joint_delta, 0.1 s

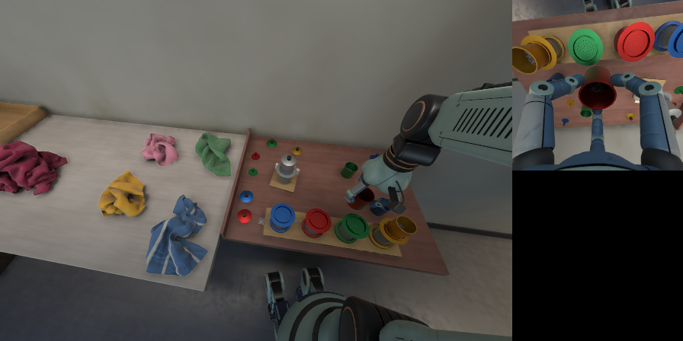R joints 25 -16 129 5 58 -67, 249 -113 1001, 0 -1 -100, 76 65 0, 46, tips 0 -31 146, 26 15 146, -28 16 146. Torso joints 185. Base. Camera 51 203 1426, 59 -6 -80, -10 -100 0

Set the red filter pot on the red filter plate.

R405469544487483600485t500508498i489493496m511494497
